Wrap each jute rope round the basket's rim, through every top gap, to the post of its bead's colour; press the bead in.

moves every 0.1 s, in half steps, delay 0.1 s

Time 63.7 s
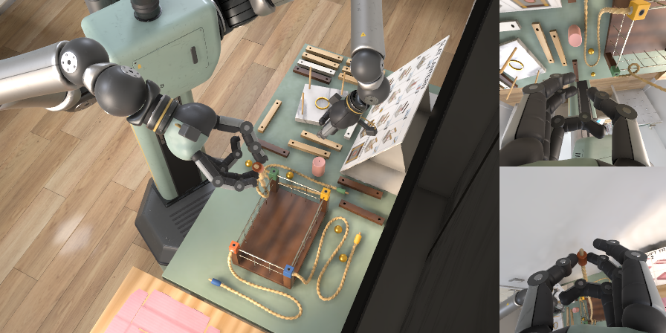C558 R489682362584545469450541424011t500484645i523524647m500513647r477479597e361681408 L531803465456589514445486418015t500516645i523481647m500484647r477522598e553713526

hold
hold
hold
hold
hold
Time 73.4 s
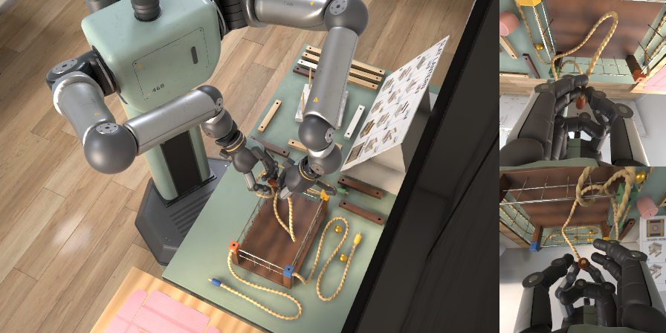C558 R493808428553581475543500590026t500477645i523524647m500521647r477479597e416714395 L502807423461590520453499412003t500512646i523499642m500491646r477522598e538717481

hold
hold
hold
hold
hold
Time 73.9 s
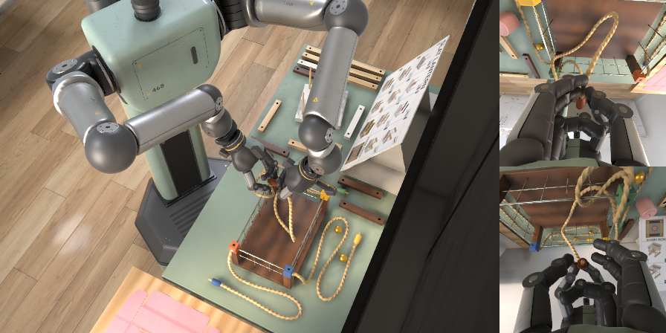C558 R493808428553581475543500590026t500477645i523524647m500521647r477479597e416713395 L502807423461590520453499412003t500512646i523499642m500491646r477522598e538717481

R466496518503500505500 L505514497500498500500
R433500533506500514500 L512536493502496501500
R419534538513502528500e498500499 L512576495502494501500
R420570534518502540500e508526492 L507608496499490502500
R441584511516500531500e501550480 L502608501499490502500
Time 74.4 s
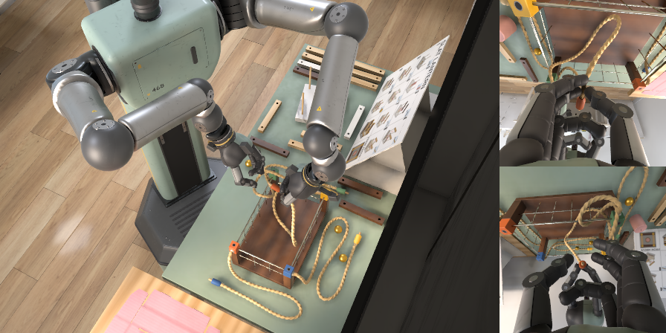C558 R479813435540589481543500590026t500477645i523524647m500521647r477479597e416714395 L504819421460590520456500410003t500512646i523499642m500491646r477522598e540726478

R464582482508500517500 L498588501500490500500
R473580462502500507500 L491574504500492500500
R476574458 L488564505500494500500
R487544473 L493536504500496500500
L495512503
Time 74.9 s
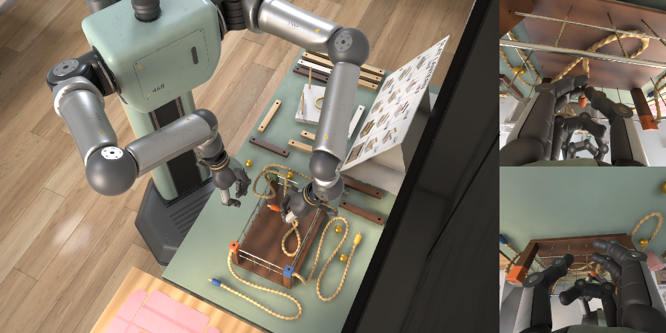C558 R470835429529595486543500590026t500477645i523524647m500521647r477479597e412728388 L503841422458589517463500407003t500512646i523499642m500491646r477522598e541739476

hold
hold
hold
hold
hold
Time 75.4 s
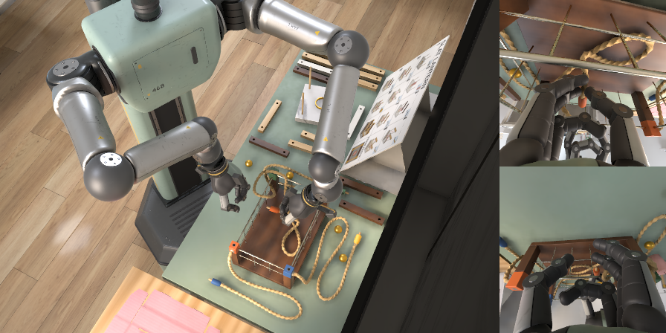C558 R470835428529594486543500590026t500477645i523524647m500521647r477479597e412729388 L503842422458589517464500407003t500512646i523499642m500491646r477522598e541739477

L498496499
hold
L499498502
hold
hold
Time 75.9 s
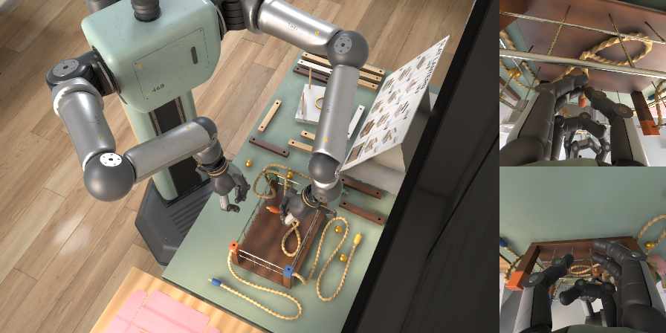C558 R470835428529594486543500590026t500477645i523524647m500521647r477479597e412728388 L503842421458589517463500407003t500512646i523499642m500491646r477522598e541739476

hold
R505512491526500488500e419524461 L498498501499502502500
R512526480550500476500e346562435 L495496503499504502500
R514528471558500470500e334584446 L492496500501506502500
R515526475554498471500e367584470 L492496500501506502500
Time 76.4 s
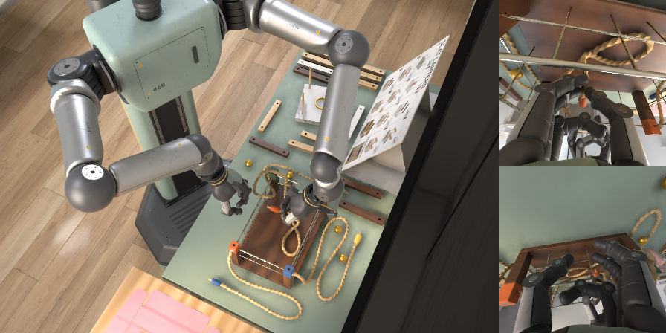C558 R472838427537593502543481588026t500477645i523524647m500521647r477479597e397734381 L503841422457589517462499407003t500512646i523499642m500491646r477522598e541739476

R518516501535498478500 L497496503501506502500
R523504531 L498496506501506502500
R526500549502500499500 L500498508501506504500
R526498549498500501500 L496496507501506504500
R512492530483500508500e567476512 L478496513
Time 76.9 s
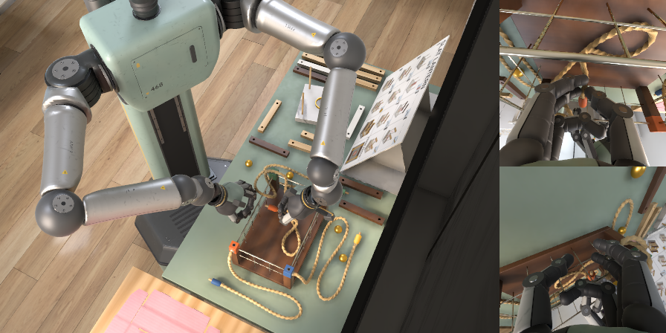C558 R478841430549583526537453580026t500477645i523524647m500521647r477479597e384747378 L502841422455587521457500410003t500512646i523499642m500491646r477522598e539738474

R501482511467500516500e592444521 L459496520501500502500
R497476503455500521500e616428538 L452492524503500505500
R501474502452500522500e633424559 L452490524502500507500
R507486498459502520500e616446561 L464494517
R512496495469502514500 L481496509501500502500
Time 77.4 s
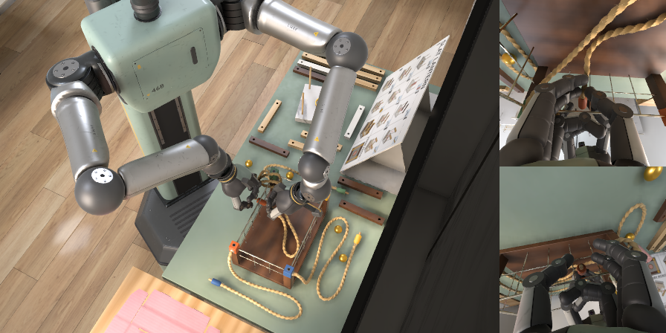C558 R479837433535594496541488590026t500477645i523524647m500521647r477479597e415731389 L491839427452585523456500410003t500512646i523499642m500491646r477522598e541739476

R507500496483500508500 L491498504501500502500
hold
L496498499
hold
hold
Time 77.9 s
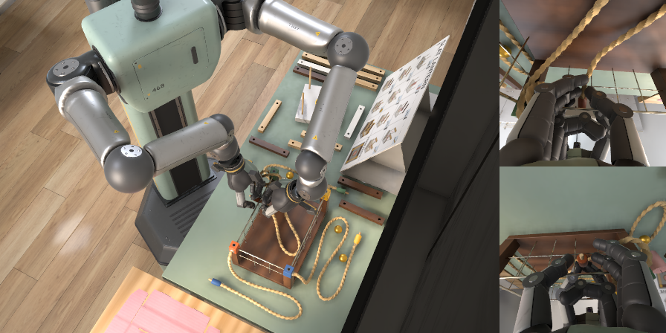C558 R481837432530594486542500591026t500477645i523524647m500521647r477479597e421729393 L490839428451584524456500410003t500512646i523499642m500491646r477522598e541740476

hold
hold
R500496500
R502494499
hold
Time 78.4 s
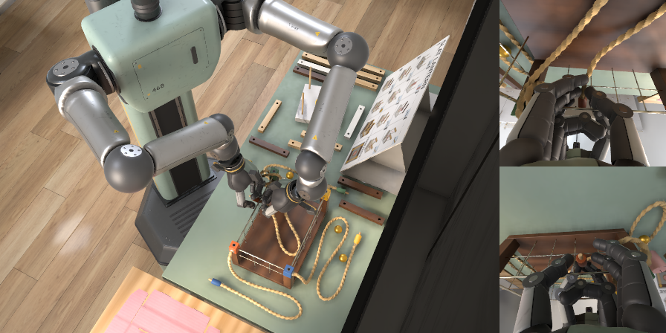C558 R481837432530594486542500591026t500477645i523524647m500521647r477479597e421729393 L490839428451584524456500410003t500512646i523499642m500491646r477522598e541740476

hold
R498498501
hold
Rt500507500m500495501
Rm500493500
Rm500493499
Rm500492498
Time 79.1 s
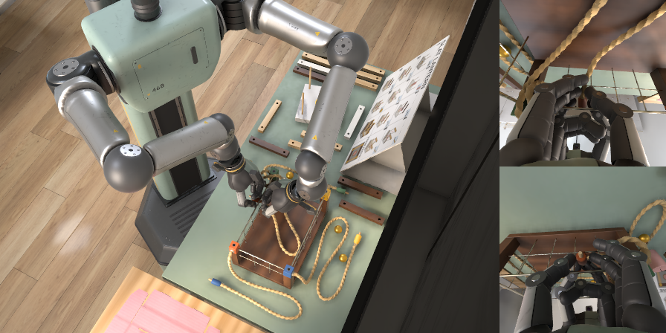C558 R481837432530594486542500591015t500482645i523524647m500515647r477479597e421729393 L490839428451584524456500410003t500512646i523499642m500491646r477522598e541740476

Rm500492498
Rt500502500m500492498
Rt500503500m500492498
Rt500505499m500492498
Rt500507498
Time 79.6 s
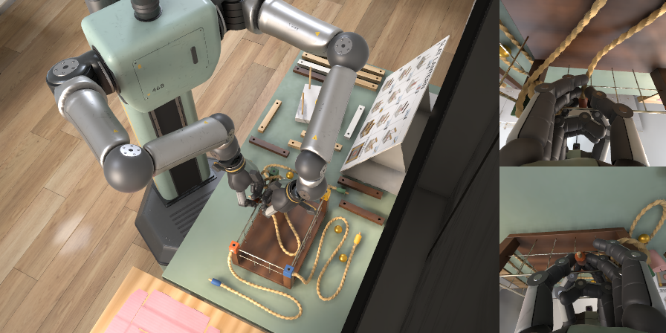C558 R481837432530594486542500591012t500482646i523524647m500511646r477479597e421729393 L490839428451584524456500410003t500512646i523499642m500491646r477522598e541740476

Rt500509497
Rt500510496
hold
hold
Lt500505499i500485504m500493501
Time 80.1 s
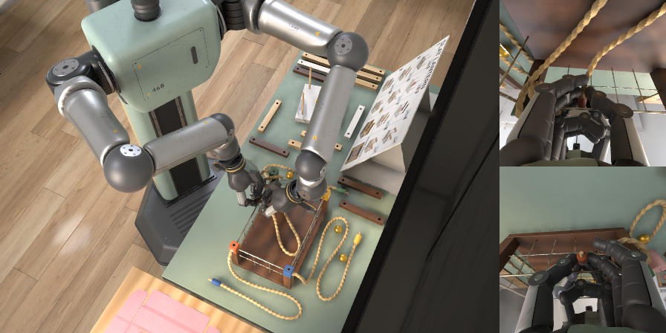C558 R481837432530594486542500591011t500484645i523524647m500513647r477479597e421729393 L490839428451584524456500410003t500512646i523499642m500491646r477522598e541740476

hold
Li500485504
Lt500502500i500491502
hold
hold
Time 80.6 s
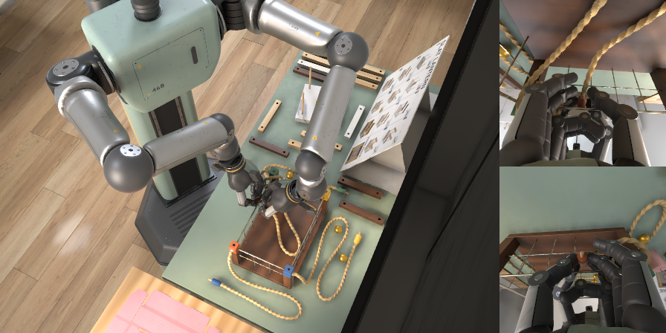C558 R481837432530594486542500591011t500485645i523524647m500513648r477479597e421729393 L490839428451584524456500410014t500516645i523482647m500484647r477522598e541740476

hold
Li500499500
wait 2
R476484512 L519474497
R455468521499500498500 L543446493
R453448520497500495500 L562426500499500496500
R462434517498502493500e476448504 L573418512498498493500
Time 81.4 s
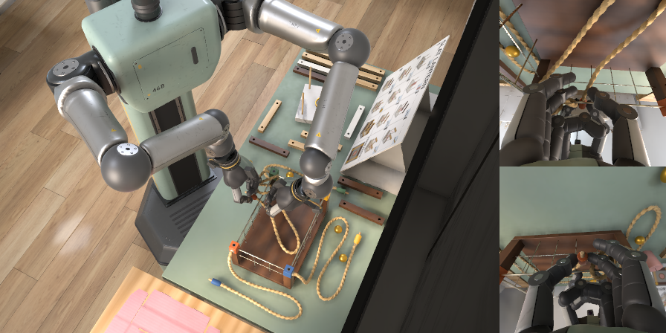C558 R477834434531594486542500591011t500485645i523524647m500513648r477479597e420726392 L495834427451584524456499410015t500516645i523481647m500484647r477522598e541736477

R468418512506510493500e455440496 L577418523495500495500e509434542
R473406507519518497500e422446483 L571424534495502496500
R476390497538528504500e379458465 L561436550492506498500
R478380490556540509500e353478460 L550448561490510497500
R480366482572550511500e340500462 L542454572488512499500
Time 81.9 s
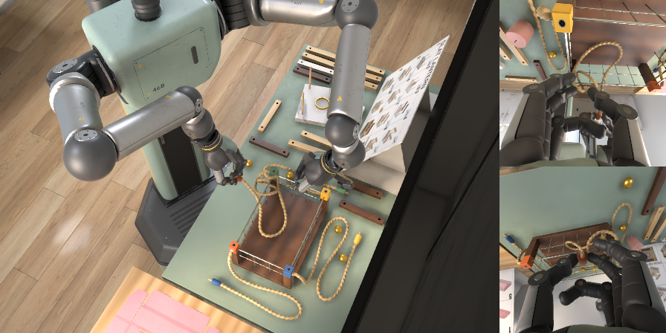C558 R469811436532595494554487583011t500485645i523524647m500513648r477479597e402712389 L514814434455587520455497411015t500516645i523481647m500484647r477522598e546720491

R481356478581554514500e350520471 L537460577487512501500
R480360476585556515500e369538478 L529468568489510501500
R478370473589558514500e384554485 L522476556492508500500
R474386468588558514500e394566492 L513484535494506498500
R470394465587558516500e399572499 L507490521498504499500
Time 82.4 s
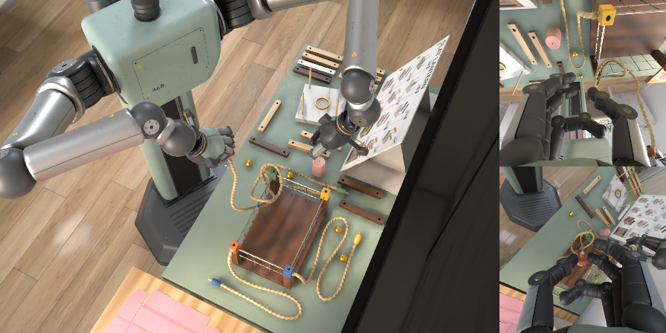C558 R463775432531583546586455523011t500485645i523524647m500513648r477479597e365718383 L524804452456589514447487416015t500516645i523481647m500484647r477522598e552714514

R468402466579552514500 L502496509500502500500
R465406470568544510500
R465406478552532508500
R467402485534522505500 L497498503
R470402490518510503500
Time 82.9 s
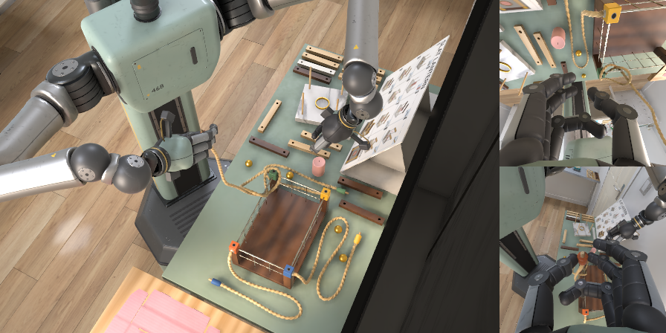C558 R455747424551547572586471458011t500485645i523524647m500513648r477479597e340734385 L525803454457589514445486418015t500516645i523481647m500484647r477522598e552713517

R469402493
R469398493e496468507
R468398495500500500500e500462508
R466400497
R468406495
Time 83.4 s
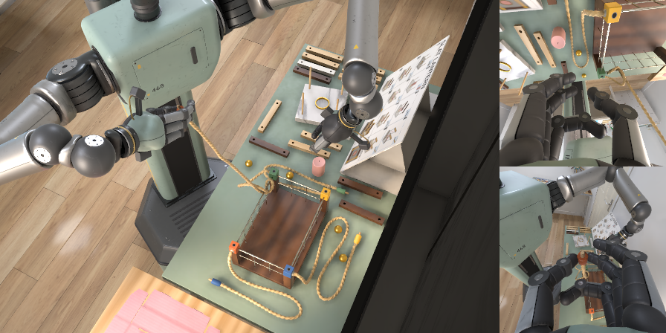C558 R447720421554543573584476452011t500485645i523524647m500513648r477479597e336728389 L525803454457589514445486418015t500516645i523481647m500484647r477522598e552713517

R480440499 L499498502
hold
Rt500496501
hold
R499500502t500494502
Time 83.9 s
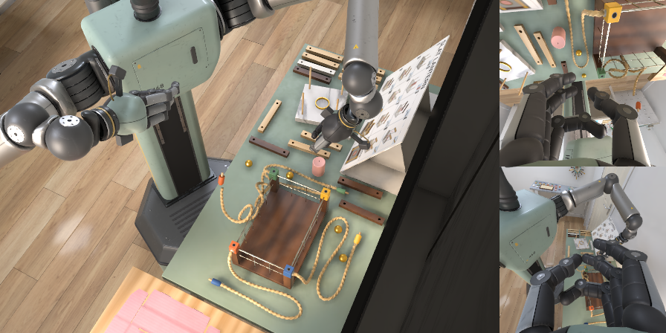C558 R442707421554543573584476452000t500490643i523524647m500506645r477479597e337724389 L525803454457589514445486418015t500516645i523481647m500484647r477522598e552713517

hold
L499498504
hold
R501500504
L499500504
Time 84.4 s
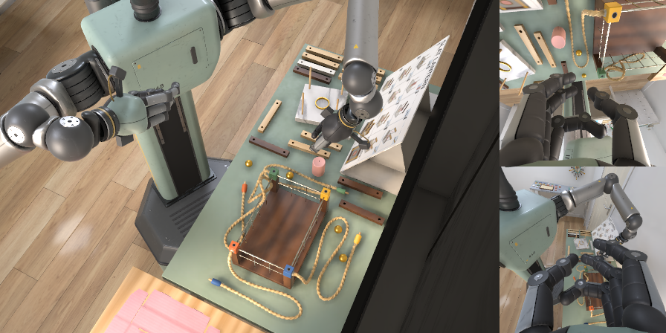C558 R442707420554543573584476452003t500484645i523524647m500505644r477479597e337724389 L525803454457589514445486418015t500516645i523481647m500484647r477522598e552713517

hold
hold
L499498502
hold
Rt500495500m500507502
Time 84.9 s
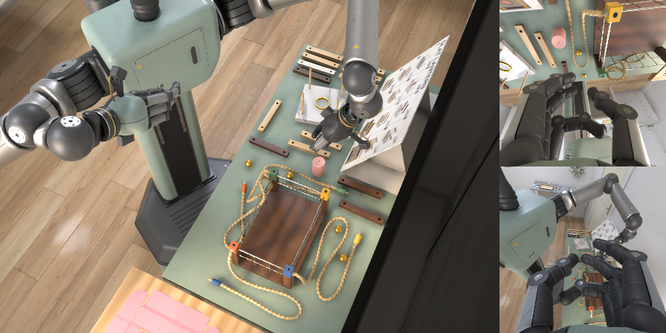C558 R442707421554543573584476452003t500484645i523524647m500505644r477479597e337724389 L525803454457589514445486418015t500516645i523481647m500484647r477522598e552713517

Rm500507501
hold
Rm500507500
Rm500507501
Rm500508501
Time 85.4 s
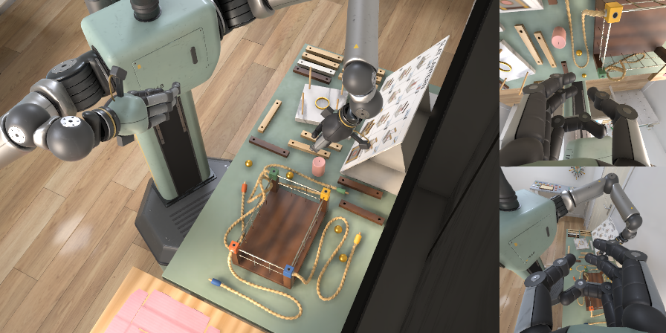C558 R442707421554543573584476452014t500480645i523524647m500512645r477479597e337724389 L525803454457589514445486418015t500516645i523481647m500484647r477522598e552713517

hold
hold
hold
hold
R515552521485498508500
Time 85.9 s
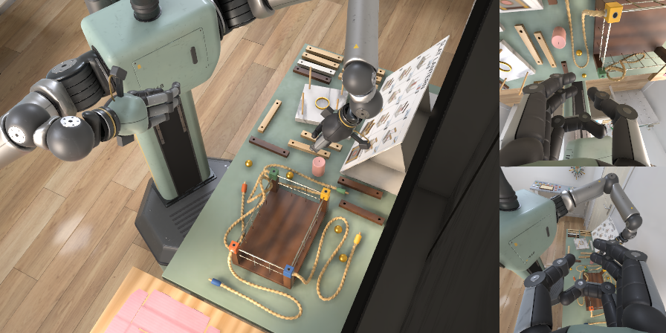C558 R442707421554543573584476452022t500479645i523524647m500519646r477479597e337724389 L525803454457589514445486418015t500516645i523481647m500484647r477522598e552713517

R531604538470494517500
R541626549465492522500e538462496
R541624547465492522500
R539626546463492521500
R537628546464492519500
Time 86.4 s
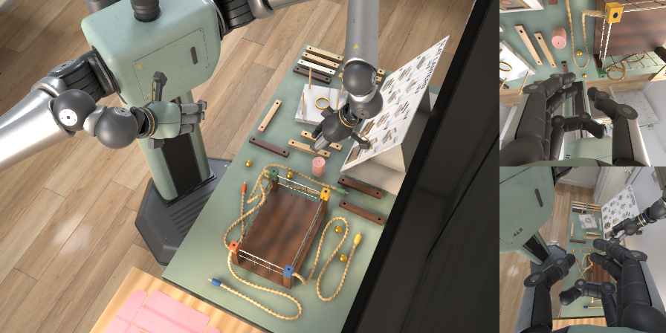C558 R451736430541568561591479463022t500479645i523524647m500519646r477479597e345717388 L526803454457589514445486418015t500516645i523481647m500484647r477522598e552713517

R535624545464492519500e588466491
R537626546464494519500e603464495
R537624546464494519500e620468502
R537626546466494520500e639476509
R539628546466492520500e656480522
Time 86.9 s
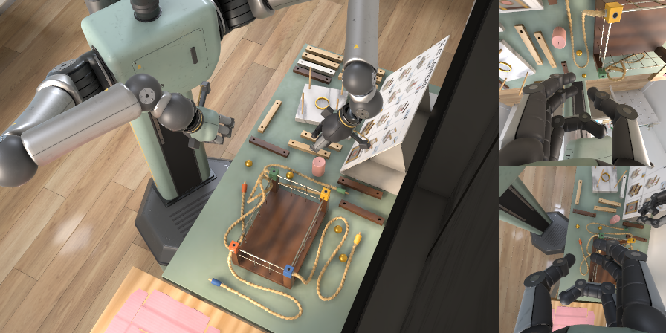C558 R462775442520592534597488477022t500479645i523524647m500519646r477479597e378707387 L525803454457589514445486418015t500516645i523481647m500484647r477522598e552713517

R537626546466492520500e664488537
R534622543466494518500e661504548
R531622538469496514500e651520556
R523622529476496512500e629538552
R516616519483496508500e599552540
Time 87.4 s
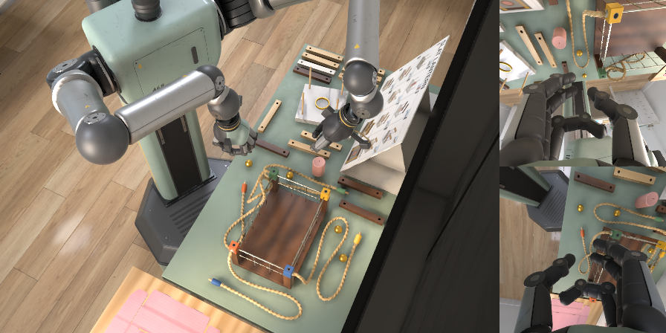C558 R472810452502600507599499486022t500479645i523524647m500519646r477479597e420710399 L526803455457589514445486418015t500516645i523481647m500484647r477522598e552713517

R506612510e567562520
R499608502498500499500
R497606497
R496598499
R496562501
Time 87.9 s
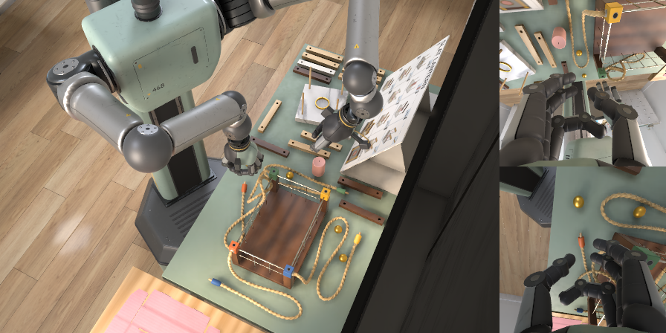C558 R473837453500600504599501487022t500479645i523524647m500519646r477479597e431725401 L526803454457589514445486418015t500516645i523481647m500484647r477522598e552713517

hold
hold
hold
hold
hold
R498498499
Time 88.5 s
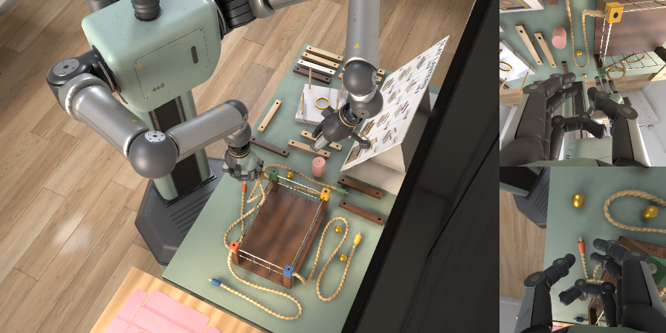C558 R472842453501600504599500486022t500479645i523524647m500519646r477479597e433731401 L526803454457589514445486418015t500516645i523481647m500484647r477522598e552713517

hold
R496498499
hold
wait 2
R495528496498494499500e507512504
R490554491498490499500e510528503
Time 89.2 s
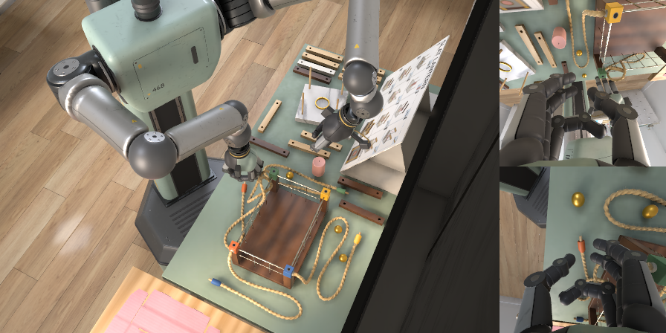C558 R472842453501600504599500486022t500479645i523524647m500519646r477479597e433730401 L526803454457589514445486418015t500516645i523481647m500484647r477522598e552713517

R491560493500492500500
R497548497
R498538501
R498526501
R498514501
